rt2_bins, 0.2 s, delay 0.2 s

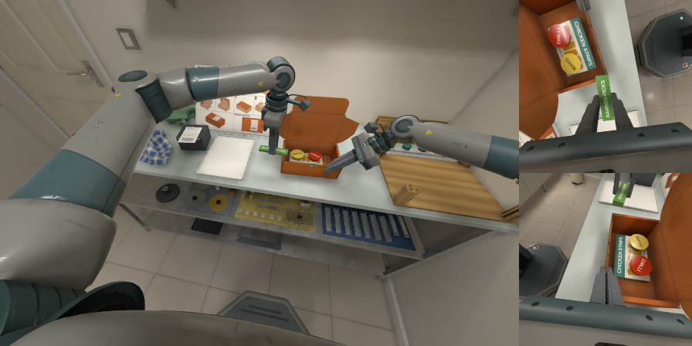R 632 -166 903, -2 66 -75, 100 3 0, 2. L 642 50 966, 2 0 -100, -99 14 -2, 26. Base. Head 10 48. Camera 133 13 1394, 66 12 -75, 18 -98 0

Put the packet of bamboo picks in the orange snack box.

0 128 128 128 128 128 128 255 133 95 127 127 128 130 255 128 128 128 128 128
